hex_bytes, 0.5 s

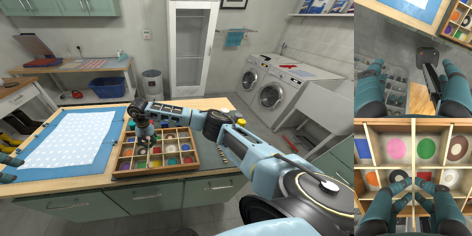R -144 497 370, 3 100 -1, 99 -3 12, 0, tips 19 -6 130, 19 8 130, -19 8 131, -19 -7 131. L -402 242 83, 0 100 0, 89 0 45, 112, tips 19 66 131, 19 -66 131, -19 -66 131, -19 66 131. Base. Head -26 41. Camera 581, 0 66 75, 100 0 0

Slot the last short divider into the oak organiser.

7F78078257F382C801FFF800800800800800800800800800800800800804800802800800800000800800800800800800800800800800800800800800800800800
